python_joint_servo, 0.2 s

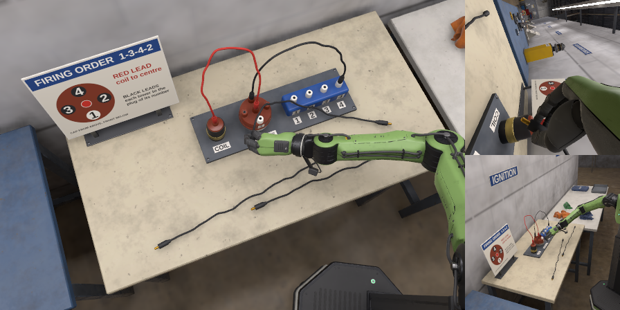R joints -13 60 97 -17 20, 534 -506 132, 55 -51 -66, 83 41 38, 10, tips 16 34 125, 23 59 126, 6 59 125, -10 43 56. Torso joints 820. Base. Camera 542 -82 1242, 4 -31 -95, -99 -12 0
arm.servo_j([-0.221, 1.054, 1.691, -0.303, 0.351])
arm.gripper.move(0.010)
arm.move_thumb(0.016, 0.034, 0.125)
arm.move_index(0.023, 0.059, 0.126)
arm.move_middle(0.006, 0.059, 0.125)
arm.move_ring(-0.010, 0.043, 0.056)
torso.move(0.820)
base.move(0.000, 0.000, 0.000)

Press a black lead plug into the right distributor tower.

arm.servo_j([-0.284, 1.151, 1.625, -0.091, 0.239])
arm.gripper.move(0.000)
arm.move_thumb(0.018, 0.056, 0.116)
arm.move_index(0.021, 0.046, 0.121)
arm.move_middle(0.005, 0.051, 0.121)
arm.move_ring(-0.010, 0.042, 0.056)
